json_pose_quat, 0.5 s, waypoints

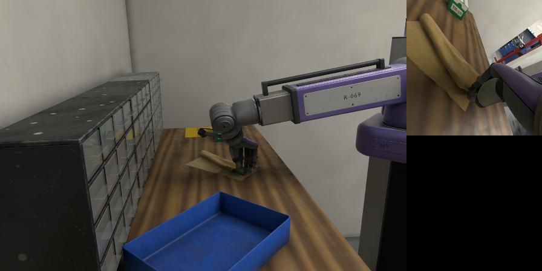R 307 -407 27, -4 9 -100, -99 -16 3, 0, tips 15 40 123, 22 51 120, 5 50 124, -12 48 120, -28 50 106. Camera 1093 163 423, -70 -66 -28, -68 73 -3
{"arm": {"position": [0.307, -0.407, 0.027], "rotation": [0.019, -0.761, 0.647, 0.044], "gripper": 0.000, "thumb": [0.015, 0.040, 0.123], "index": [0.022, 0.051, 0.120], "middle": [0.005, 0.050, 0.124], "ring": [-0.012, 0.048, 0.120], "little": [-0.028, 0.050, 0.106]}}

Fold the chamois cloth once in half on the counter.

{"arm": {"position": [0.284, -0.411, 0.061], "rotation": [0.022, -0.782, 0.621, 0.046], "thumb": [0.017, 0.060, 0.115], "index": [0.020, 0.041, 0.116], "middle": [0.004, 0.044, 0.121]}}
